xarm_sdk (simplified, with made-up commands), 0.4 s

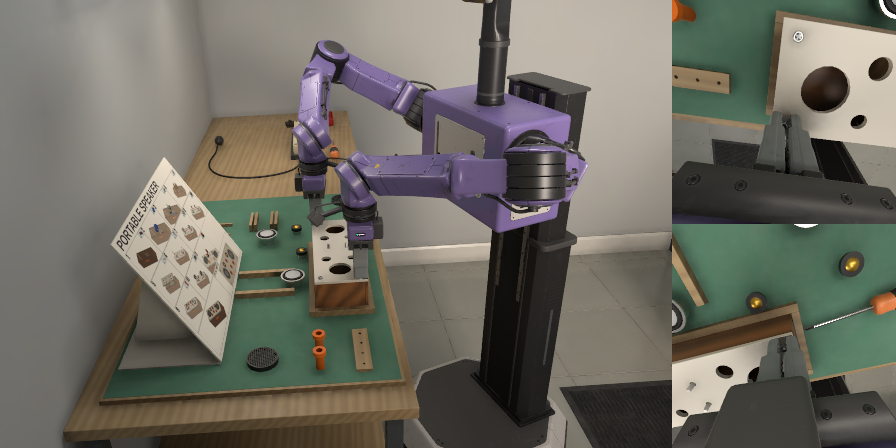R 439 -125 103, 0 0 -100, -42 -91 0, 7. L 447 142 103, 0 1 -100, -38 -93 -1, 7. Base. Camera 871 1084 732, -33 -83 -45, -92 39 -4
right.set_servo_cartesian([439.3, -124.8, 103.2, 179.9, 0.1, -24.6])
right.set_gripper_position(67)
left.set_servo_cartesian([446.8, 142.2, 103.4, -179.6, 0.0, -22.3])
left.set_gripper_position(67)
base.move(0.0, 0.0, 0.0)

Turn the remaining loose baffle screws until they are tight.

right.set_servo_cartesian([439.5, -124.8, 103.1, 179.9, 0.1, -43.0])
right.set_gripper_position(202)
left.set_servo_cartesian([446.4, 143.4, 103.3, -179.8, 0.0, -40.2])
left.set_gripper_position(202)
